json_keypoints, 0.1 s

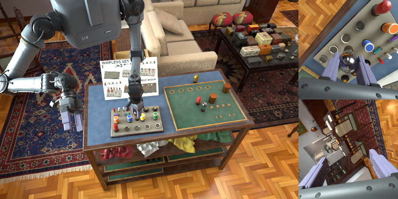R 525 -291 1295, 85 -22 -47, -37 38 -85, 94. L 371 72 991, 1 1 -100, -97 -25 -1, 39. Base. Camera 1104 -262 2030, -57 33 -75, 50 87 0
{"right": {"points": [422.2, -264.7, 1351.9, 545.8, -312.7, 1343.8, 503.7, -269.6, 1247.1]}, "left": {"points": [370.5, 70.3, 1110.8, 342.5, 64.2, 990.6, 399.9, 78.8, 991.0]}, "base": [0.0, 0.0, 0.000]}

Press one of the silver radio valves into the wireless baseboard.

{"right": {"points": [422.3, -264.7, 1351.8, 546.0, -312.6, 1343.7, 503.8, -269.4, 1247.0]}, "left": {"points": [366.1, 24.1, 1098.8, 340.8, 19.2, 978.6, 393.6, 29.2, 979.0]}}
